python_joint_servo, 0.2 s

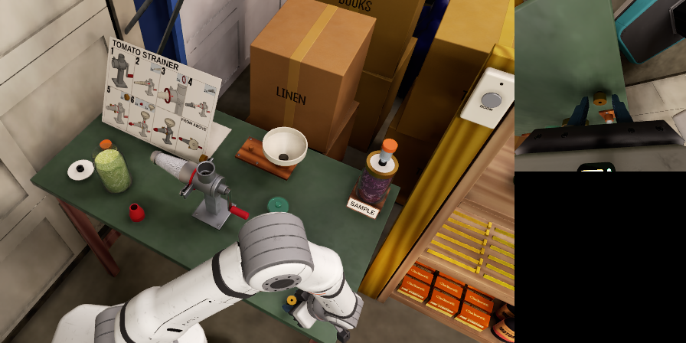R joints 75 39 121 35 47 -158, 247 -336 26, 32 42 -85, -79 61 0, 42. Torso joints 489. Camera -137 -260 1111, 59 4 -81, 9 -100 2
arm.servo_j([1.310, 0.676, 2.105, 0.611, 0.827, -2.754])
arm.gripper.move(0.042)
torso.move(0.489)

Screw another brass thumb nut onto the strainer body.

arm.servo_j([1.309, 0.683, 2.105, 0.615, 0.818, -2.760])
